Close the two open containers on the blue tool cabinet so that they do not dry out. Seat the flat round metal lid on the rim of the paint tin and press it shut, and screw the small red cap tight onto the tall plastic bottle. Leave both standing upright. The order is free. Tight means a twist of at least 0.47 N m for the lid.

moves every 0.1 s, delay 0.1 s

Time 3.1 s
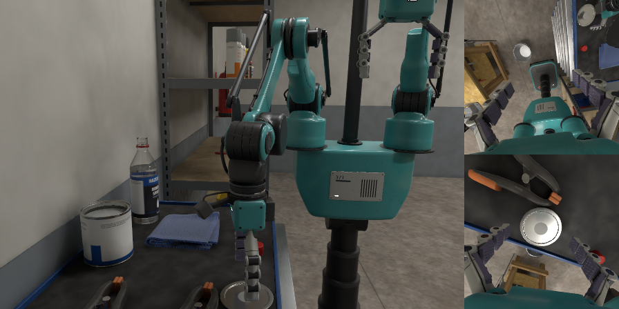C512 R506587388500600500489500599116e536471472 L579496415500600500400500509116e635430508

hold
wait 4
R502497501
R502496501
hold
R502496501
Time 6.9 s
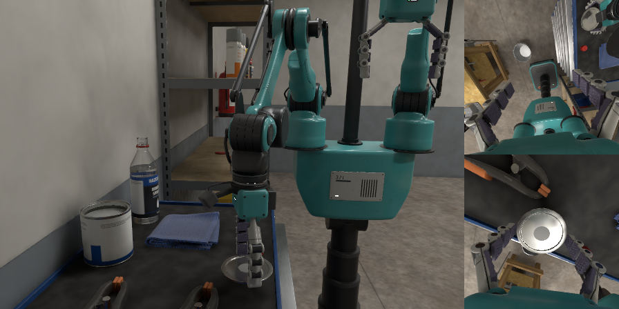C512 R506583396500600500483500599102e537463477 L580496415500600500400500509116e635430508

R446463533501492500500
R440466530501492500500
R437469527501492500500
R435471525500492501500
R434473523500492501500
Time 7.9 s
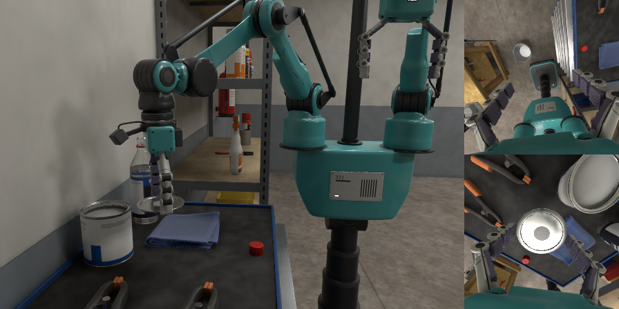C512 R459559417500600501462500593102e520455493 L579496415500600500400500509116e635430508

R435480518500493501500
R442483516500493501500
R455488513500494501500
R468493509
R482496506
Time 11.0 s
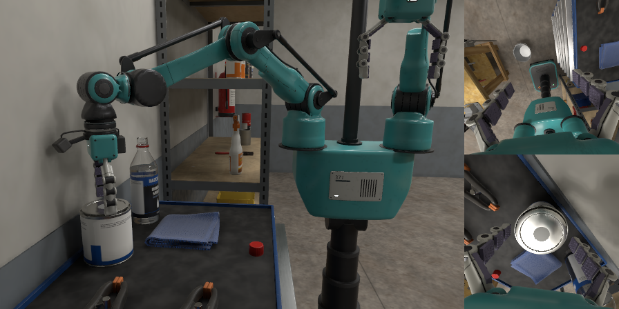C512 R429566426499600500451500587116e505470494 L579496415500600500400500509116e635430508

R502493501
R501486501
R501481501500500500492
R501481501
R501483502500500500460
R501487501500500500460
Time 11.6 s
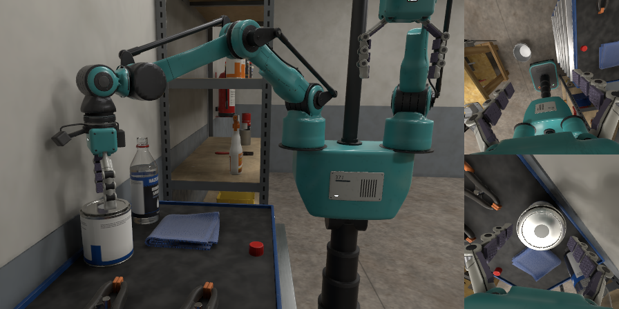C512 R429562426500600500451499587108e506469494 L579496415500600500400500509116e635430508

R501492501500500500460
R501497501500500500461
R501502501
R501507501
R501510501
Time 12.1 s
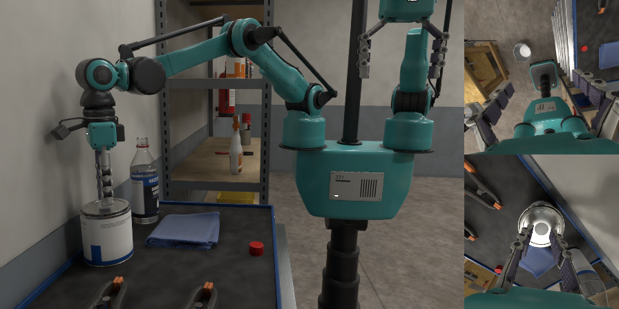C512 R429560426500600500451499587035e506468494 L579496415500600500400500509116e635430508

R502511501
R502510501
R502512502
R501513502
hold
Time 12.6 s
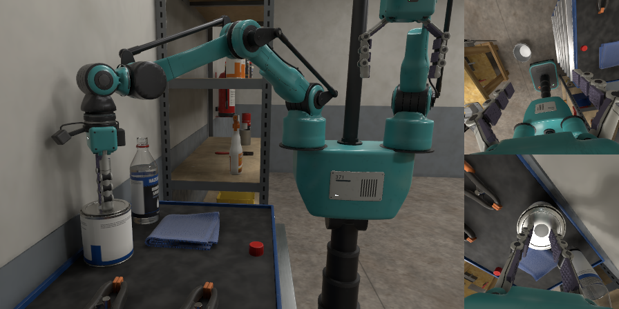C512 R429562425499600500451500587036e506469494 L580496416500600500400500509116e635430508

hold
hold
R501496504499499501500 L495504501500497500500
R501479507498497503505 L489511502500494500497
R501464517496493507500 L480522504500488500500
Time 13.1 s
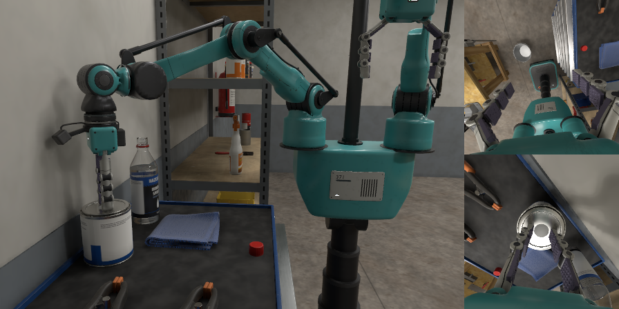C512 R429562426499600499451500587036e505469494 L580497416500600500400500509116e634430508

R502450527494489510521 L474531507500483500488
R505445541491486513500 L469539509499479501500
R506447551489484515519 L464545510499476501489
R507455559488483516500 L459549509500475501500
R509465564487483515521 L456551510500474500489
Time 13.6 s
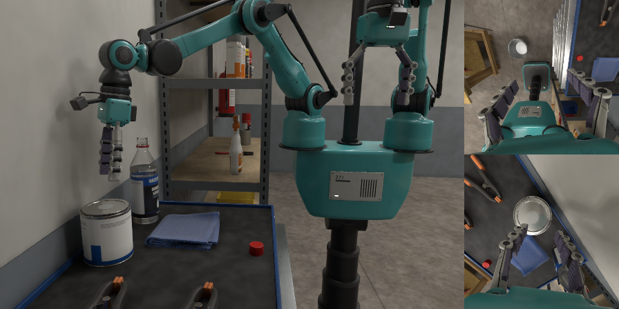C512 R429546436487599489440500580068e515449507 L569509417500600500401500486094e630432505

R511478569486483514500 L456551510500474500500
R514490571486483514521 L457550510500474500489
R516503572485483513500 L458550511500473501500
R518515570485483513515 L458550511500473501489
R518527566484483512500 L458551511500473501500
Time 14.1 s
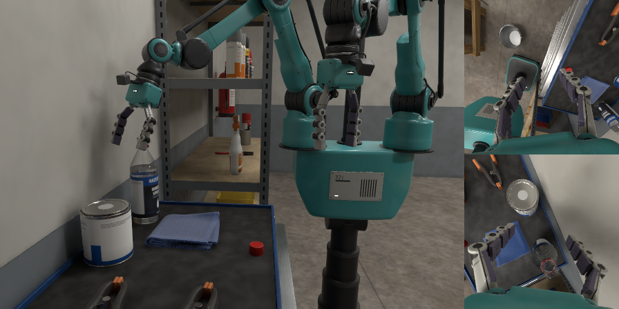C512 R433538462473590466422501563105e531431528 L551530421501600500412500453073e619439499

R518535563484483511503 L457551510500474501493
R517541559483483510500 L457551510500474501500
R517544556483483509500 L457551510500474501500
R516543548483483508500 L458551511500473500500
R514539539484485506500 L459552511500473500500
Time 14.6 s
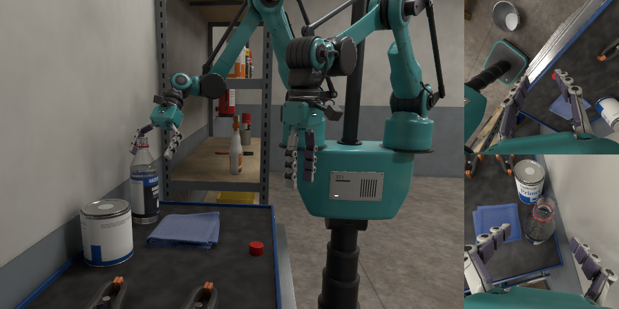C512 R440552486471575441410500544116e524433538 L534550425500600500434500424056e606450493

R510530526487487505500 L460552510500473500500
R506521515491490503500 L462552510500474501497
R504512507 L468549508500476501500
L474545507500479501500
L484535505500483501500
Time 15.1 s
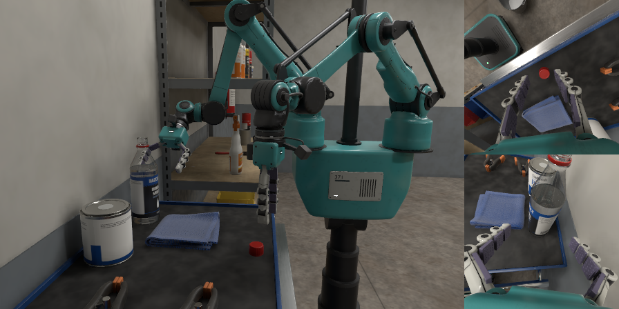C512 R443564496477562425404499529116e505445545 L518571428500600500465500406053e593466489

L491525503500488501500
hold
L499506502
hold
L501499501
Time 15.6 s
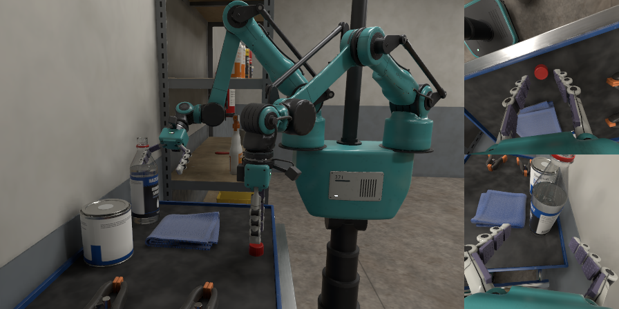C512 R443565497478562424404499528116e504446545 L514582429500600500481500402053e589474488

hold
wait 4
L502497502
L502496502
hold
hold
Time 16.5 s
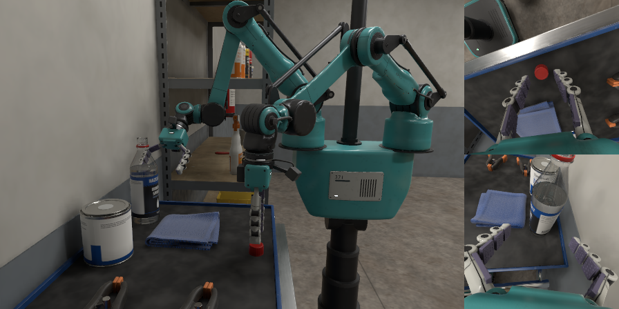C512 R443565497478562425404500528116e504446545 L514582429500600500481500402053e589474488

hold
R498500493 L501504501
R496501483499501500492 L501511501
R491504468 L501517501499500499500
R488505457500502500485 L501520501
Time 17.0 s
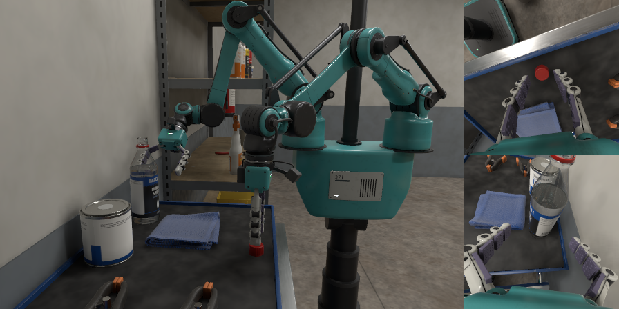C512 R442565494478561424404500528115e504446544 L514584430500600500481500402053e589474488

R488504454500502500500 L501518501
R489502457500502500497 L502514501500500500500
R493500468 L502508501
R495499479
R498498489
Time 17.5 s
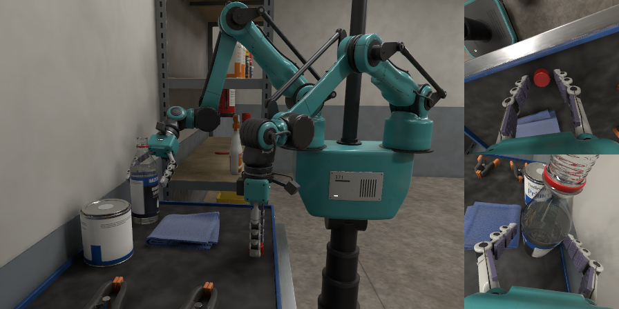C512 R438567478476562425405500530098e502449535 L514590430500600500481500402053e587478487

R499498495499500500462 L501499501500500500470
R501498498499498500500 L501498501
R501498500500497500500
hold
hold
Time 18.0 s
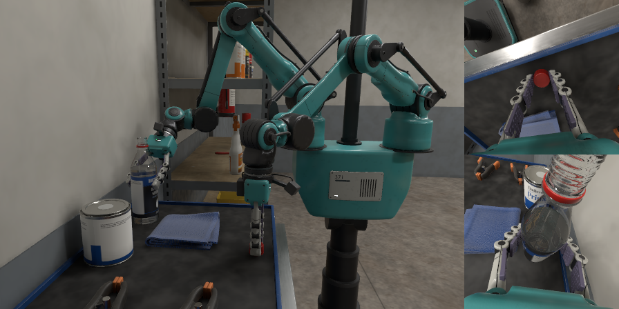C512 R437567476477561424404500529068e502450534 L514590430500600500481500402033e587479487

hold
hold
hold
hold
hold
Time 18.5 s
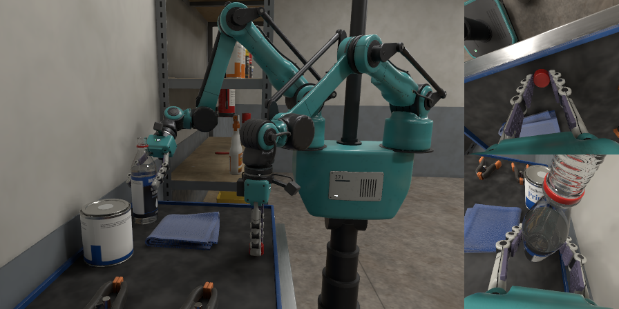C512 R437567476478562424404500528066e502450534 L514590430500600500481500402033e587479487

hold
hold
R500493499500498500500
R499486497500495500500
R500472495499491500500
R503459494499488501500
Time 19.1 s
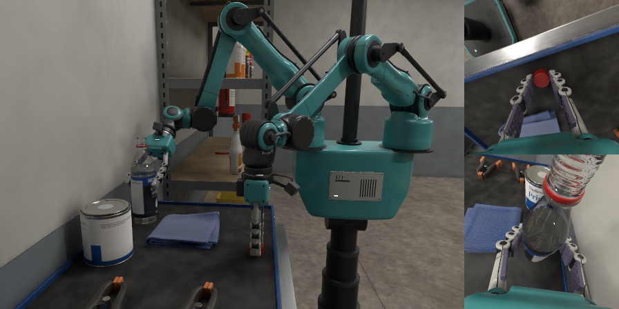C512 R436567475480562424404500526066e502449534 L514590430500600500481500402033e587479487

R514450497499485501500
R526450501499482501500
R542456506499481501500
R553464510499480500500 L502497501
R562473513499480500500 L501490501
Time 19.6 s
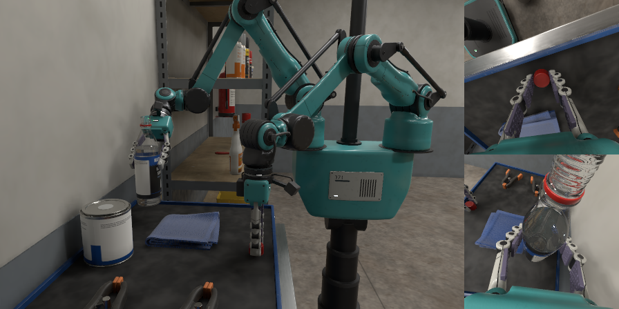C512 R442551474495562422400500506066e512440536 L514590430500600500481500402033e587479487

R567480514499480500500 L501481502
R570487514499480500500 L501464503500499501500
R571492512500480500500 L501448505
R572497508500480500500 L500434506500498501500
R572502503500480500500 L500427508500498500500
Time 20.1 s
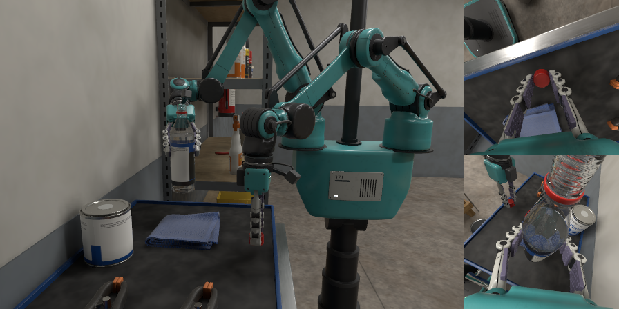C512 R467544478516562423402500480066e523433539 L514582430500600500481500402033e589473488

R570508496500480500500 L499423510
R566514488500479500500 L499422511500498500500
R559520479500479500500 L498422513
R552525470500479500500 L497422515500498500500
R541529462500480500500 L496422517
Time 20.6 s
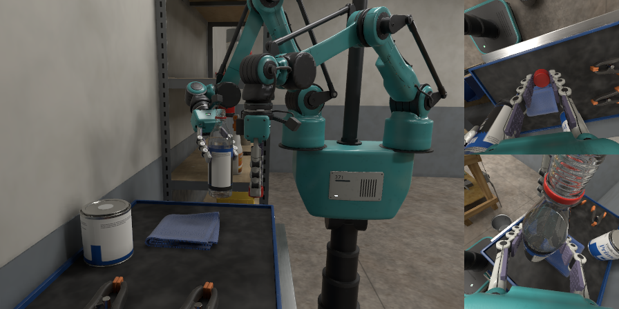C512 R494548475536562430411499454066e525433535 L513553433500600500484500401033e595459495

R531531456500481500500 L494423520500498500500
R520531455500482500500 L492426525
R513529459500483500500 L489433530500498500500
R507525468500487500500 L487449536
R503520478500490500500 L486467538500498500500
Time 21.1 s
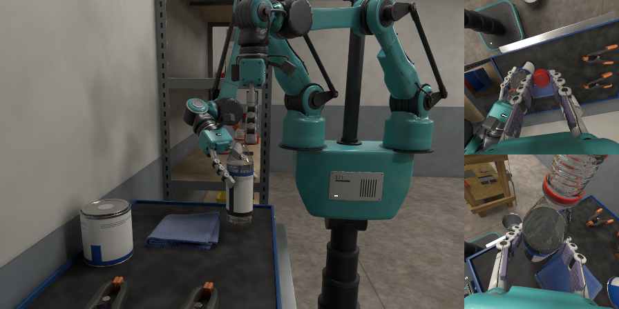C512 R505561458553561441426500433066e515443519 L510524441500600500486500401033e599451501

R501514488500494500500 L487487534
R501509495500496501500 L491500526
L495504516
R501500500
hold
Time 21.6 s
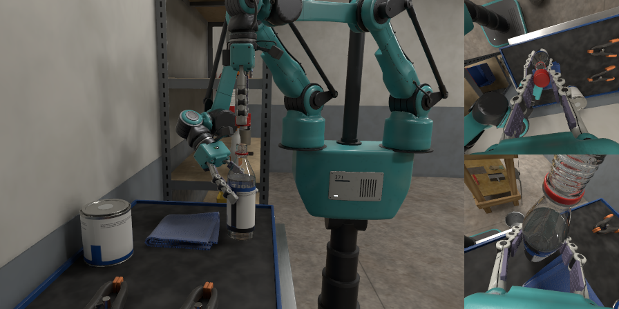C512 R506567452558561447433500426066e511449513 L505518452500600500488500401033e598449506

R501498500500500500500
hold
L501499501
hold
hold
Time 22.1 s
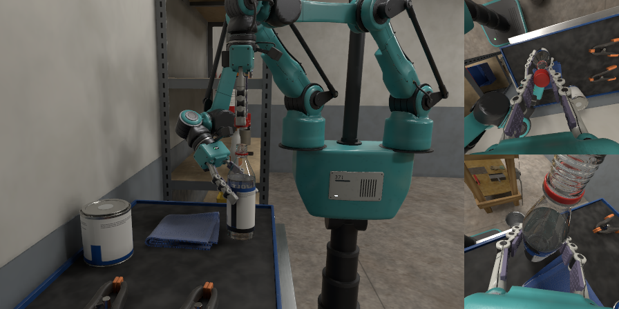C512 R505567452559562447433500426066e511449512 L505519453500600500488500401033e598449506

hold
L504509500500500507500
L507519500501500513500
L510526499501500518500
R502498501 L511526499502500518500
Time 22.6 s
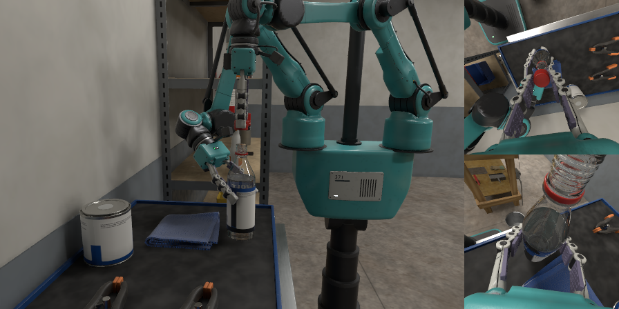C512 R505567452559561447433500426066e511449512 L505521453495600501488500401033e601446507

L508520500501500514500
L505514501501500509500
hold
hold
L499499501
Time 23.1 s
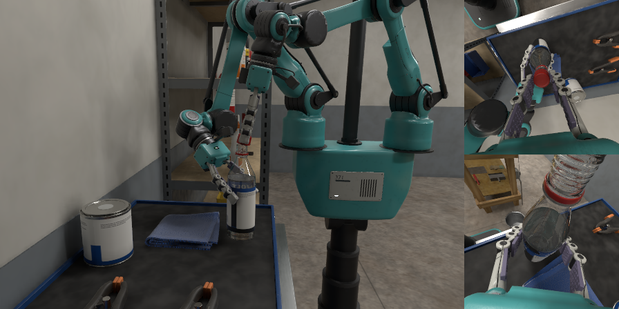C512 R506567452558562447433500426066e510449512 L508530452478597502488500401033e608441508

L496499501
L495499502500500499500
L496499502500500497500
L497500502499500493500
L498501502498500488500
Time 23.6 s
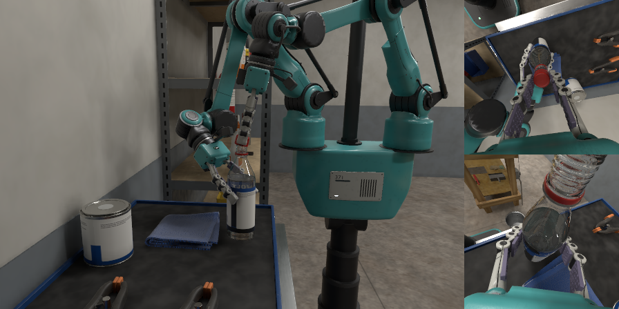C512 R505567452558562447433500426066e510449512 L506530452479598502488500401033e607442508

L498504502498500484500
L499507502498500483500
L500509502
L502510502499500493500
hold
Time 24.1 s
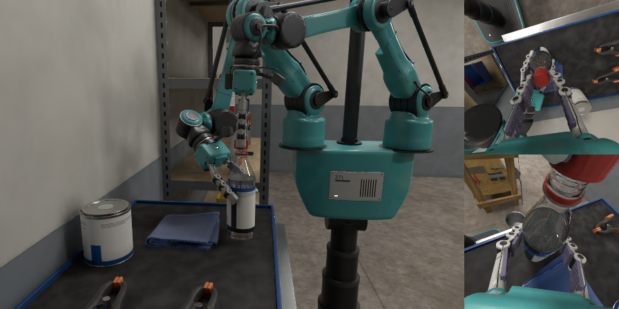C512 R506567452558562447433500426066e511449512 L505532452497600500488500401033e598449506

hold
hold
L501502500
hold
hold
L501502500500514499500
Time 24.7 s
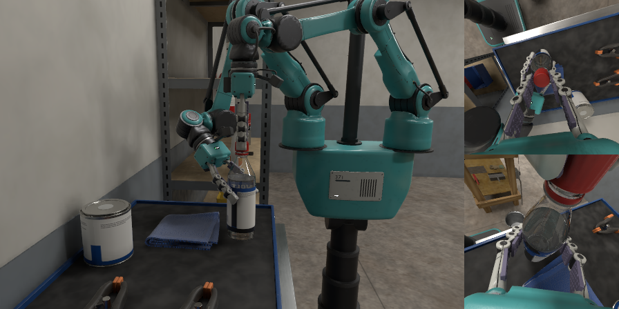C512 R506567452558562447433499426065e510449512 L505534453499600500488500401033e597450506

L501502500500530499500
L501502501499549499500
L501502501499561499500
L501502501499569500500
L501502501499573500500
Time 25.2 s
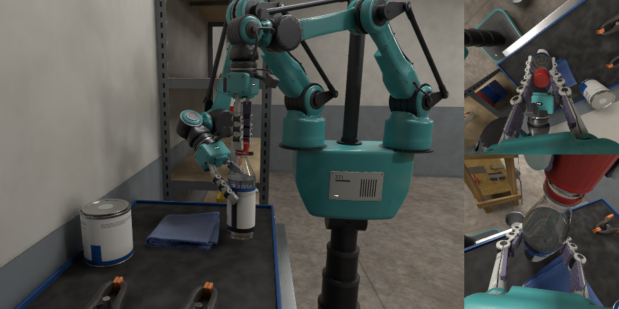C512 R506567452558562447433499426065e510449512 L505534453499600500449500414033e597450505

L501502501499575500500
L501502501499575500500
L501501501499576500500
L502501501499575500500
L502501501499576500500
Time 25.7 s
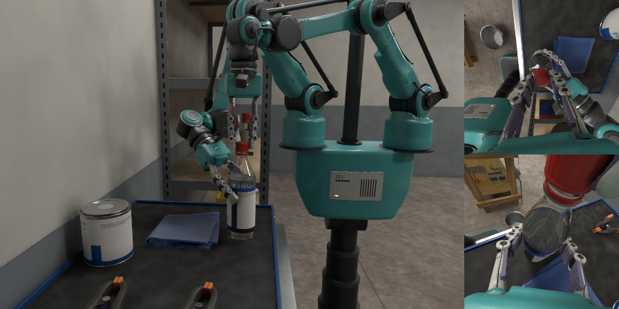C512 R506567452558562447433499426065e511449512 L505534453500600500400500495033e597450505

L502501501499575500500
L502501501499575500500
L502501501499575500500
L502501501499576500500
L502501501499576500500
